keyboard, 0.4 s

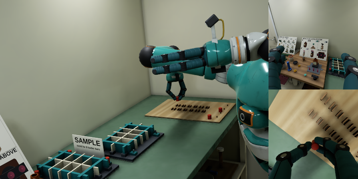R 165 496 1642, 1 100 0, 97 -1 24, 5, tips 0 -10 145, 12 11 146, -12 13 146. L 51 134 734, -98 7 21, 21 8 97, 126, tips 0 75 145, 12 -74 147, -12 -74 147. Base. Camera 1394, -3 25 97, 99 11 0

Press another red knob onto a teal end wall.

R> a45 f1 s84 q3 x5
